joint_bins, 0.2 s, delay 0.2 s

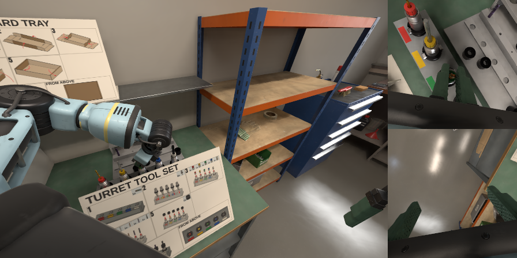R joints 91 62 -56 131 -76 112 -101, 319 -279 303, 0 1 -100, 17 99 1, 110. L joints 116 49 -121 116 -102 102 160, 393 367 169, -5 58 -81, 100 9 0, 12. Torso joints 502. Base. Camera 116 30 603, 76 28 -58, 34 -94 0

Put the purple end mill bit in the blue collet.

127 128 128 128 128 128 128 255 131 128 127 129 131 129 128 50 128 128 128 128
